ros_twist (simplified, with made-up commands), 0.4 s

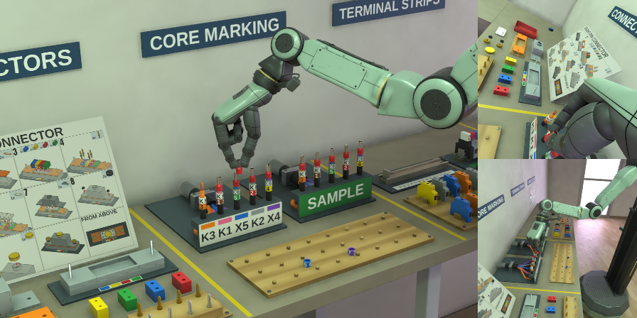R 714 254 186, -7 4 -100, 59 80 -1, 0, tips 19 43 149, 22 65 150, 8 54 75, -14 52 67. Base. Camera -478 1261 804, 71 -60 -37, -65 -76 -3

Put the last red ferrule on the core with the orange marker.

twist: {linear: {x: 0.095, y: 0.129, z: -0.017}, angular: {x: 0.00, y: 0.00, z: 0.00}}
gripper: {position: 0.001}
thumb: {thumb_x: 0.000, thumb_y: 0.000, thumb_z: 0.000}
index: {index_x: 0.000, index_y: 0.000, index_z: 0.000}
middle: {middle_x: 0.000, middle_y: 0.000, middle_z: 0.000}
ring: {ring_x: 0.000, ring_y: 0.000, ring_z: 0.000}
cmd_vel: {linear: {x: 0.000, y: 0.000}, angular: {z: 0.000}}
